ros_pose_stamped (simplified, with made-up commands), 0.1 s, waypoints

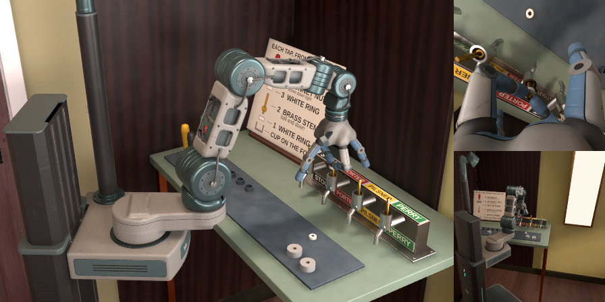R 564 197 139, 0 0 -100, -38 92 0, 11, tips 0 -15 128, 101 0 154, 0 15 127, -101 0 154. Base. Camera 382 -1356 1011, -6 88 -46, 100 6 -2
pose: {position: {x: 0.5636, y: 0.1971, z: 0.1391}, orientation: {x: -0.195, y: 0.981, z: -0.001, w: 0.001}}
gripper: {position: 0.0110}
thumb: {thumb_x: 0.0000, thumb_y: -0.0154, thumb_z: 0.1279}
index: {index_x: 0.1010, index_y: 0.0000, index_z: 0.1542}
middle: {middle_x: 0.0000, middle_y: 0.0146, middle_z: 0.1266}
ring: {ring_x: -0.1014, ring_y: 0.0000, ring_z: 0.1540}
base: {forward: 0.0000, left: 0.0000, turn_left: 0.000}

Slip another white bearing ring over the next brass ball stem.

pose: {position: {x: 0.5636, y: 0.1970, z: 0.1314}, orientation: {x: -0.194, y: 0.981, z: -0.001, w: 0.002}}
gripper: {position: 0.0000}
thumb: {thumb_x: 0.0000, thumb_y: -0.0130, thumb_z: 0.1255}
index: {index_x: 0.1012, index_y: 0.0000, index_z: 0.1541}
middle: {middle_x: 0.0000, middle_y: 0.0111, middle_z: 0.1240}
ring: {ring_x: -0.1012, ring_y: 0.0000, ring_z: 0.1541}
